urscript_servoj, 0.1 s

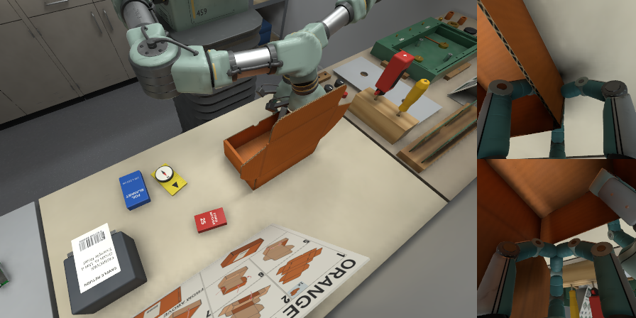R joints 87 15 -88 87 -123 85 109, 561 44 94, 18 29 -94, -50 85 17, 0, tips 0 -8 133, 6 3 134, -7 4 133. L joints 94 23 -110 111 -122 76 -106, 460 41 21, 12 -12 -99, -99 -9 -11, 15, tips 0 15 130, 13 -5 130, -16 -6 130. Torso joints 356. Base. Camera 807 -365 578, -46 30 -84, 54 84 1
servoj([1.5203, 0.2597, -1.5305, 1.5212, -2.1390, 1.4881, 1.9110]) # right
rq_move(255) # right
set_thumb([0.000, -0.008, 0.133]) # right
set_index([0.006, 0.003, 0.134]) # right
set_middle([-0.007, 0.004, 0.133]) # right
servoj([1.6442, 0.3959, -1.9185, 1.9372, -2.1276, 1.3289, -1.8452]) # left
rq_move(228) # left
set_thumb([0.000, 0.015, 0.130]) # left
set_index([0.013, -0.005, 0.130]) # left
set_middle([-0.016, -0.006, 0.130]) # left
set_torso([0.356])
set_base([0.000, 0.000, 0.0000])

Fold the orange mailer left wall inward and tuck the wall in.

servoj([1.5113, 0.2513, -1.5335, 1.5093, -2.1346, 1.4787, 1.8886]) # right
set_thumb([0.000, -0.004, 0.131]) # right
set_index([0.001, 0.001, 0.130]) # right
set_middle([-0.003, 0.002, 0.130]) # right
servoj([1.6421, 0.3971, -1.9186, 1.9371, -2.1300, 1.3266, -1.8433]) # left
rq_move(255) # left
set_thumb([0.000, 0.010, 0.128]) # left
set_index([-0.005, 0.000, 0.113]) # left
set_middle([0.000, 0.001, 0.118]) # left
